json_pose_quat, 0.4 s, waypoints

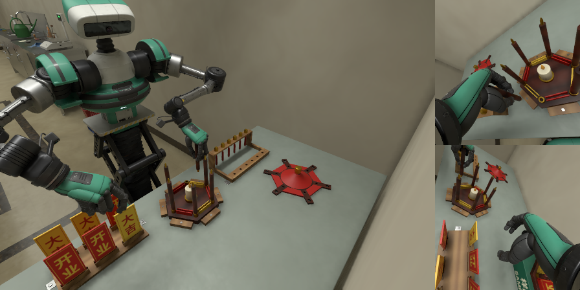R 541 -322 240, -1 1 -100, 56 83 1, 52, tips 15 13 124, 24 80 125, 6 81 125, -10 40 66, -22 39 59. L 442 73 137, 1 -1 -100, -97 -23 -1, 6, tips 15 -35 124, 23 -54 125, 5 -58 125, -10 -42 56, -22 -41 51. Base. Camera 1018 -415 689, -57 61 -55, 73 68 -1
{"right": {"position": [0.541, -0.322, 0.240], "rotation": [0.004, -0.295, -0.955, -0.005], "gripper": 0.052, "thumb": [0.015, 0.013, 0.124], "index": [0.024, 0.080, 0.125], "middle": [0.006, 0.081, 0.125], "ring": [-0.010, 0.040, 0.066], "little": [-0.022, 0.039, 0.059]}, "left": {"position": [0.442, 0.073, 0.137], "rotation": [0.000, 0.783, -0.622, 0.005], "gripper": 0.006, "thumb": [0.015, -0.035, 0.124], "index": [0.023, -0.054, 0.125], "middle": [0.005, -0.058, 0.125], "ring": [-0.010, -0.042, 0.056], "little": [-0.022, -0.041, 0.051]}, "base": [0.000, 0.000, 0.000]}

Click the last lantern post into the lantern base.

{"right": {"ring": [-0.010, 0.041, 0.065], "little": [-0.021, 0.039, 0.059]}, "left": {"position": [0.418, 0.038, 0.131], "rotation": [-0.001, 0.796, -0.605, 0.002], "gripper": 0.000, "thumb": [0.017, -0.053, 0.117], "index": [0.022, -0.046, 0.121], "middle": [0.005, -0.048, 0.120], "ring": [-0.011, -0.044, 0.055], "little": [-0.021, -0.041, 0.051]}}
